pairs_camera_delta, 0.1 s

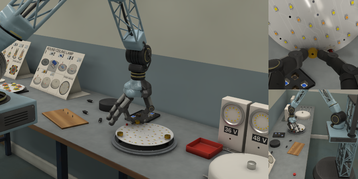R 11 124 1445, -2 96 28, -97 5 -25, 17, tips 0 -23 176, 30 114 166, 0 18 177, -30 113 166. Camera 570, 2 -96 -27

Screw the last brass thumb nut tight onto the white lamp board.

position x=-1 y=-1 z=+0 rotation rx=-0.6 ry=+25.5 rz=+7.2 grip=-15 thumb thumb_x=+0 thumb_y=+12 thumb_z=-4 index index_x=+0 index_y=-8 index_z=+5 middle middle_x=+0 middle_y=-14 middle_z=-6 ring ring_x=+0 ring_y=-8 ring_z=+5
